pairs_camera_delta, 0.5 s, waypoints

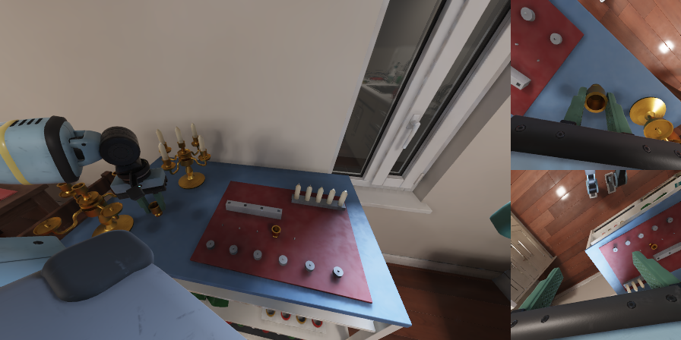R 250 56 105, 0 80 60, -86 -30 40, 110. L -298 110 506, 1 79 61, -96 18 -22, 29. Base. Head 30 36. Camera 587, 0 -80 -59

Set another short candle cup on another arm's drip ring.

R: position x=+0 y=+0 z=+0 | L: position x=-187 y=-8 z=-37 rotation rx=-0.3 ry=-23.0 rz=-17.7 grip=-29 | base forward=+0 left=+0 turn_left=+0.0
